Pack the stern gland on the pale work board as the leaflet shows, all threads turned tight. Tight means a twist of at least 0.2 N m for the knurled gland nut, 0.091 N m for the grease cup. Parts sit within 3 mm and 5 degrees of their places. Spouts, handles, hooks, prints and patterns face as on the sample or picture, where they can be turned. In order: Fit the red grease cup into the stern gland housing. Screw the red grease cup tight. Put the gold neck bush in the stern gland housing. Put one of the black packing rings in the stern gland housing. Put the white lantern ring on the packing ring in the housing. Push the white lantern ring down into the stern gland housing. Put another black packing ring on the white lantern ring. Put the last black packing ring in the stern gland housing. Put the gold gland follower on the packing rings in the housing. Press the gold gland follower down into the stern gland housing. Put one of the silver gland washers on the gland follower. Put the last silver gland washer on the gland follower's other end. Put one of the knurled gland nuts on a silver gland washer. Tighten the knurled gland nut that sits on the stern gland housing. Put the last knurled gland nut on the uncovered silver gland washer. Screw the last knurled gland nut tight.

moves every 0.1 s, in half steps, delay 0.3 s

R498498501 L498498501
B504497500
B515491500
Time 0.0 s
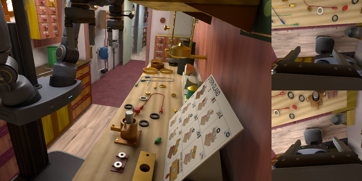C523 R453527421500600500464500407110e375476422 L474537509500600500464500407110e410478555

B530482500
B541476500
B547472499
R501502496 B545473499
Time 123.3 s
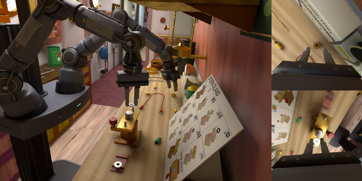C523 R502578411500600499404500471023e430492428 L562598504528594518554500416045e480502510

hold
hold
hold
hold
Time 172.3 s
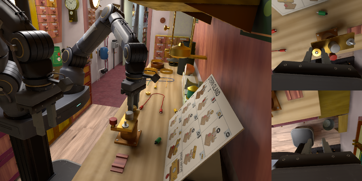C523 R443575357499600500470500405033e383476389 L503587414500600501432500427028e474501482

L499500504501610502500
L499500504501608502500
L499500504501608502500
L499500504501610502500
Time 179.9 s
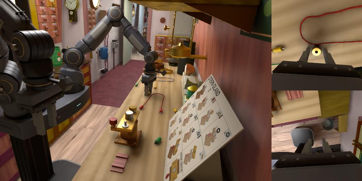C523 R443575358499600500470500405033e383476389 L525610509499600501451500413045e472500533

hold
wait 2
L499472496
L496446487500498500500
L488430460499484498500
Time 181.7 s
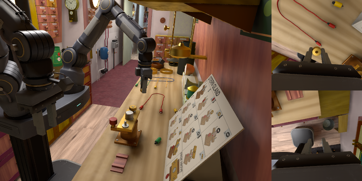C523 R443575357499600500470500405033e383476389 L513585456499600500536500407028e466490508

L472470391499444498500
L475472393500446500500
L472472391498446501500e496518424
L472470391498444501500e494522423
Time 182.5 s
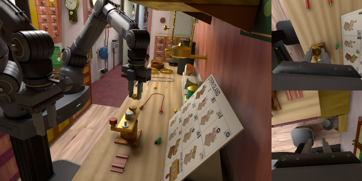C523 R443575357499600500470500405033e383476389 L503574414499600500590500456028e463494476

L477520407498460501500
L484544440500476500500
L493550475
L499532498
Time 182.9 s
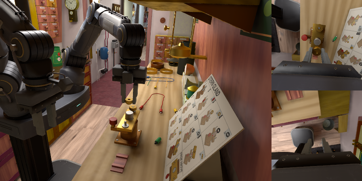C523 R442575357500600500470500405033e383476389 L497572391500600500600500491028e460504458

L499512502
hold
hold
hold
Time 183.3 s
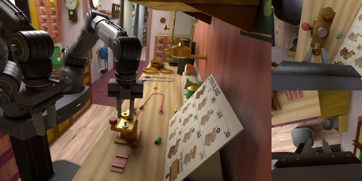C523 R443575357499600500470500405033e383476389 L496580385500600500600500498028e460507454

hold
L500498506
hold
L500498506
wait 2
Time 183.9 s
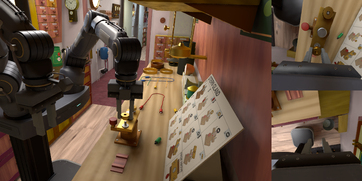C523 R443575357499600500470500405033e383476389 L496580386500600500600500498028e460507454

hold
L499500502
L501504502
L500506500
L499508502
L499508502
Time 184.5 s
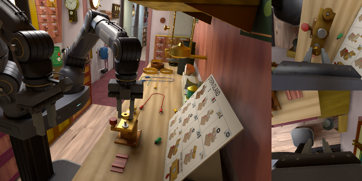C523 R443575357499600500470500405033e383476389 L496580386500600500600500498028e460507454

L499508502
L499508502
L499508502
L499508502
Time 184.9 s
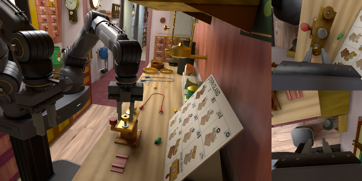C523 R443575357499600500470500405033e383476389 L496582386500600500600500498028e460508454

L499508502
L499508502
L499508502
L499506502
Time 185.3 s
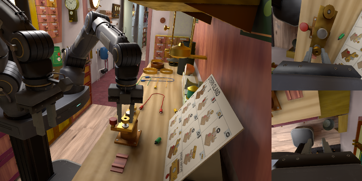C523 R443575357499600500470500405033e383476389 L496584386500600500600500498028e461508454

L499502502
hold
hold
L499502502498544501500
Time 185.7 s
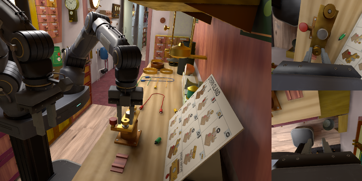C523 R442575357499600500470500405033e383476389 L496585386500600500600500498028e461509453

L499502502498590501500e522508512
L499502502498614501500
L499502502500616500500
L499502502500618500500
L499502502498612501500
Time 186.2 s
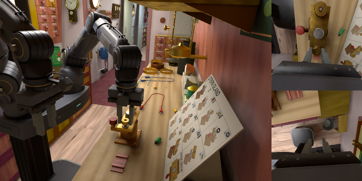C523 R442575357499600500470500405033e383476389 L496585386500600500591500459028e464509455

L499502502500586500500
L499502502500558500500
L499502502498544501500
L499502502500540500500
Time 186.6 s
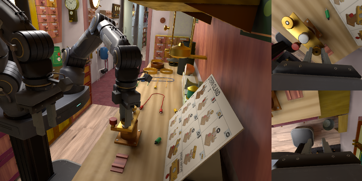C523 R443575357499600500470500405033e383476389 L496585386500600500535500406028e467511457

L499502502500538500500
L499502502500544500500
L499502502500570500500e516514506
L499502502500598500500
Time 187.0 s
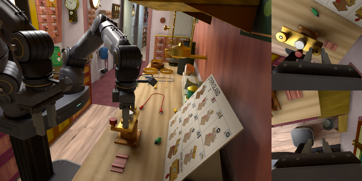C523 R442575357500600500470500405033e383476389 L496585386500600500505500400028e468512457

L499502502500612500500
L499502502500616500500
L499502502500616500500
L499502502500618500500
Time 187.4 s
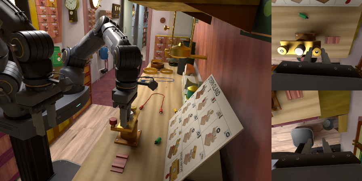C523 R443575357499600500470500405033e383476389 L496586386500600500453500412028e471514459

L499502502500616500500
L499502502500616500500
L499502502500618500500e520520504
L499502502500616500500
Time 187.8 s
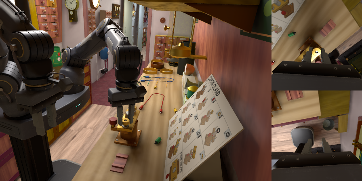C523 R443575357499600500470500405033e383476389 L496586386500600500403500474028e473516460

L499502502500616500500
L499502502500618500500
L499502502500618500500
L499502502500616500500
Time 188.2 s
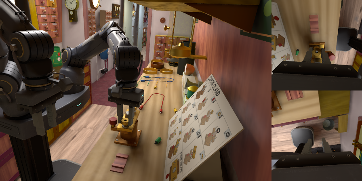C523 R443575357500600500470500405033e383476389 L496586386500600500415500553028e476519461

L499502502500618500500
L499502502500620500500e513520502
L499502502500618500500
L499504502500612500510
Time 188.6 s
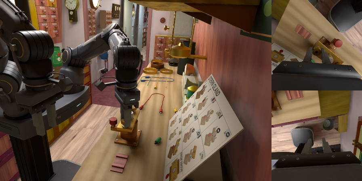C523 R443575357499600500470500405033e383476389 L496586386500600500481500598028e478521462

L499502502500586500508
L499502502500556500500
L499502502500512500500
L499500502500476500500
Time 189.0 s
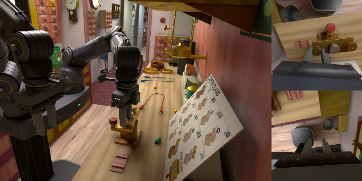C523 R442575357499600500470500405033e383476389 L496586386500600500557500582028e480523463

L499498502499434498500
L499498502499404498500e495494497
L499498502500390500500
L499498502500386500500
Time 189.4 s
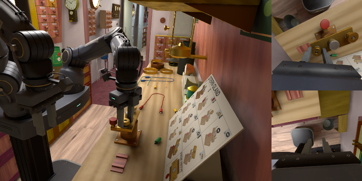C523 R443575357499600500470500405033e383476389 L497586386500600500551500586036e480523462

L499498502500386500500
L497498503500386500500
L499498502500386500500
L499498502500386500500e493492496
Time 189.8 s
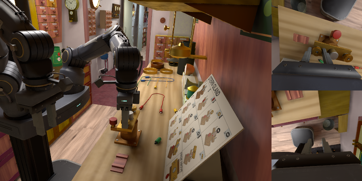C523 R443575357499600500470500405033e383476389 L496586386501600501483500599036e478521462

L499498504500384500500
L499498504500386500500
L499498502500384500500
L498498501500384500500
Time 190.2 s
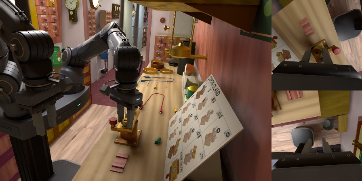C523 R443575357500600500470500405033e383476389 L496586386500600501417500556036e476518461

L499498502500384500500e490494495
L499498502499384498500
L499498504500386500500
L499498502500388500500
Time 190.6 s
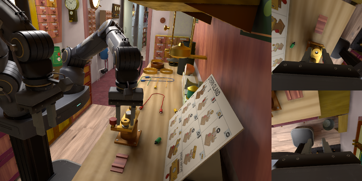C523 R442575357499600500470500405033e383476389 L496586386499600501403500477036e473516460

L499498502500388500500
L499498502500384500500
L499498502500386500500e490492495
L499498502500384500500
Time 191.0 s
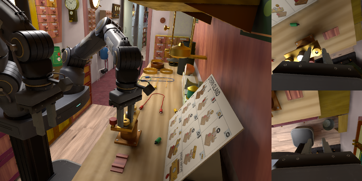C523 R443575357499600500470500405033e383476389 L496586386499600500450500413036e470513458

L499500502500386500500
L499498502499384498500
L499498502499388498500
L499498502500390500488
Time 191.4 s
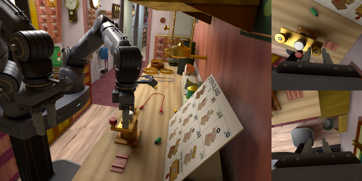C523 R443575357499600500470500405033e383476389 L496586386499600500539500408036e467511457

L499500502500416500500
L499498502500446500500
L499498502500474500500
L499498504498490501500
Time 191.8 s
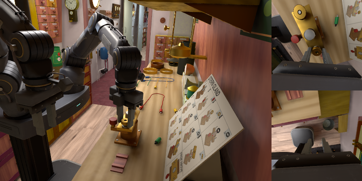C523 R442575357499600500470500405033e383476389 L496586386500600500588500453036e463509455

hold
L499498504500500500500
hold
hold
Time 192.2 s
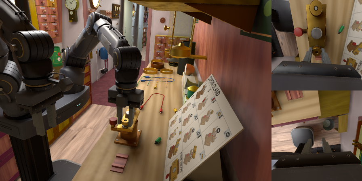C523 R443575357499600500470500405033e383476389 L496586386500600499595500469028e462509455

L499498504500544500500e514510506
L499498504500586500500
L499498504500606500500
L499498502500610500500
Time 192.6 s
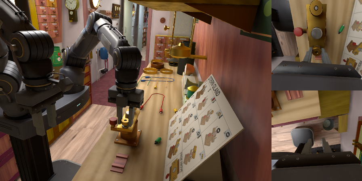C523 R442575357499600500470500405033e383476389 L496586386500600499587500452028e463509455

L501498502500610500500
L501498502500610500500
L501498502500610500500
L501498502500610500500
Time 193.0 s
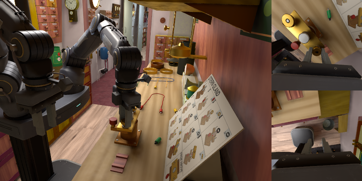C523 R443575357500600500470500405033e383476389 L496586386499600500538500407028e467511457

L501498502500608500500e521516508
L501498502500608500500
L501498502500608500500
L501498502500602500500
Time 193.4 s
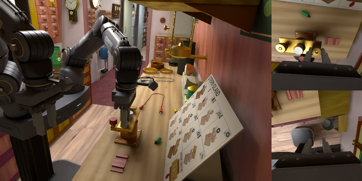C523 R443575357500600500470500405033e383476389 L496586386499600500462500408028e470513458

L500498500498580501500
L500498500498554501500
L500498500500540500500
L500498500498536501500
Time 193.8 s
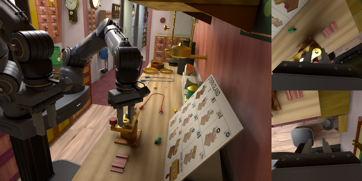C523 R443575357499600500470500405033e383476389 L496586386499600501411500454028e473515460

L500498500498536501500
L500498500498540501500
L500498500498564501500
L500498500498590501500
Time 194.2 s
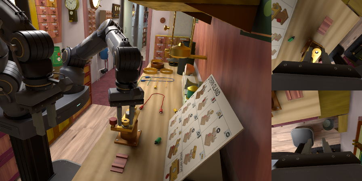C523 R442575357500600500470500405033e383476389 L496586386500600501402500480028e474516460

L498498501498604501500e514516506
L498498501498610501500
L498498501498610501500
L498498501500604500500
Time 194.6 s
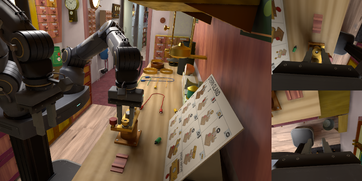C523 R443575357499600500470500405033e383476389 L497586386500600501407500536028e475518461

L498498501500582500500
L498498501500556500500
L498498501500540500500
L498498501500536500500
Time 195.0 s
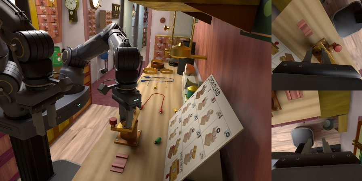C523 R443575357499600500470500405033e383476389 L497587386501600501452500588028e477520461

L498498501500536500500
L498498501500540500500
L496498501501566502500e509514503
L496498501501590502500
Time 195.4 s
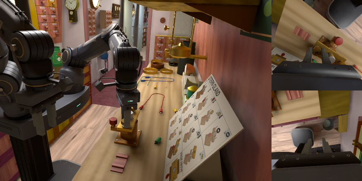C523 R443575357499600500470500405033e383476389 L497587386501600501477500597028e478521462

L497498503500606500500
L497498503500606500510
L497498503500582500507
L497498503501552502500
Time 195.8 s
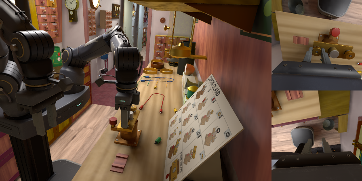C523 R443575357499600500470500405033e383476389 L497587386501600500543500590028e480523463

L497498503500510500500
L497498503500476500500
L501498502500434500500e497500497
L501498502500404500500
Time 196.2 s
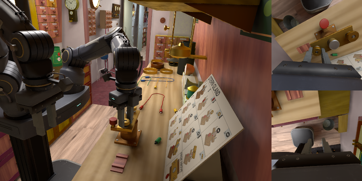C523 R443575357499600500470500405033e383476389 L496587386501600500567500574035e480524463

L499500504500390500500
L499498504500384500500
L499498502500386500500
L498498501500384500500e492494494
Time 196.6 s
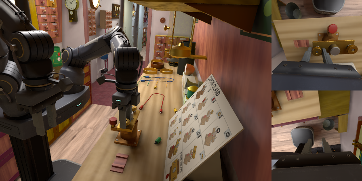C523 R443575357499600500470500405033e383476389 L497587386501600500514500599035e479522462

L499498502500384500500
L499498502500386500500
L499498502500386500500
L499498502500386500500
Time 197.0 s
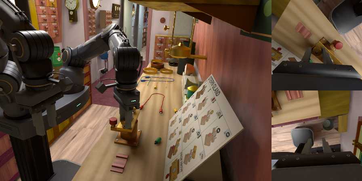C523 R443575357500600500470500405033e383476389 L496587386500600501437499578035e477520461

L499498504500386500500
L499498502500384500500e491492497
L499498502500384500500
L499498502500386500500
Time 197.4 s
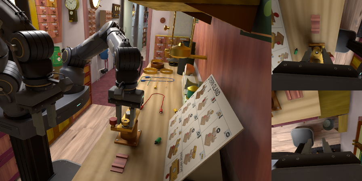C523 R443575357499600500470500405033e383476389 L496587386499600501400499508035e474517460

L499498502500386500500
L499498502500384500500
L499498502500386500500e488494495
L499498502500384500500
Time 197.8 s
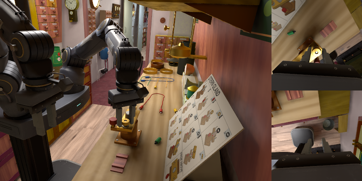C523 R443575357499600500470500405033e383476389 L496587386499600500433500426035e472515459

L499498502500384500500
L499498502500386500500
L499498502500386500500
L499498502500386500500
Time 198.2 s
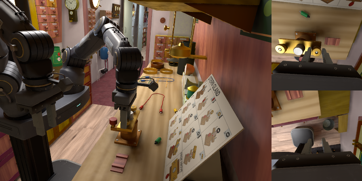C523 R443575357499600500470500405033e383476389 L496587386499600500499500400035e469513458

L499498502500386500500e487492491
L499498502500388500489
L499498502500414500500
L499500502499444498500
